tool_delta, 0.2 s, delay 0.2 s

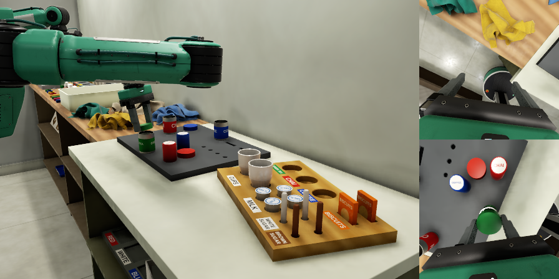R -213 276 1123, 18 98 -9, -46 0 -89, 54. L -565 137 1443, 0 100 0, 79 0 -62, 110. Base. Camera 378, -1 28 96, 100 2 0

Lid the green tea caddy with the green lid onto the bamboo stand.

R508500512501498500490 L500500500500500500500 B500500500
